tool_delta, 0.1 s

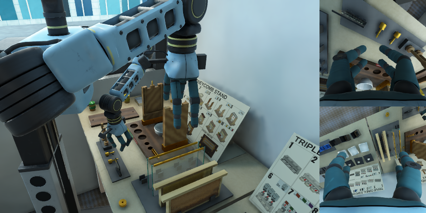R 45 250 457, 0 100 0, -15 0 99, 112, tips 19 -66 131, 19 66 131, -19 66 131, -19 -66 131. L -176 622 791, 8 99 11, -80 0 59, 27, tips 19 22 131, 19 -22 131, -19 -21 131, -19 22 131. Base. Camera 717, 0 48 88, 100 0 0

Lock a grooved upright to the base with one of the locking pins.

R500500500500500500500 L536560533505499540500t500500500i500500500m500500500r500500500
